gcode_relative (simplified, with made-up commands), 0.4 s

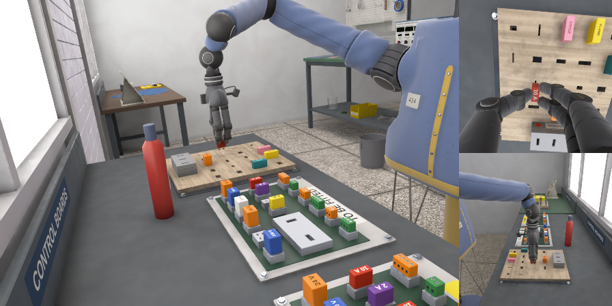R 702 -303 1024, 0 0 -100, -7 100 0, 8, tips 0 -16 176, 15 15 178, -15 15 178. Base. Camera 932 838 1330, -21 -93 -30, -96 25 -11

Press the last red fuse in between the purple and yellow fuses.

G91 G1 X-1.6 Y54.4 Z21.7 A0.0 B0.0 C0.0 S0.0
